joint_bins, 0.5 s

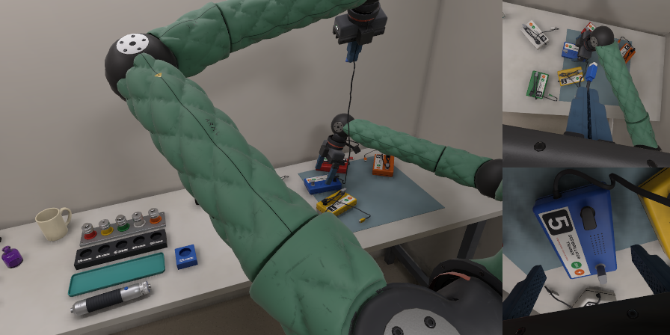R joints 60 23 -57 66 72 -83 -51, 971 -106 65, 3 34 -94, -100 9 0, 102. L joints 114 26 -87 104 88 -84 -104, 754 -70 577, 46 -14 -88, -10 -99 11, 1. Torso joints 733. Camera -66 406 845, 82 -18 -54, -26 -96 -8

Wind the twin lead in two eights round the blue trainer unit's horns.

124 126 124 121 127 137 123 237 128 128 128 128 128 128 128 1 128
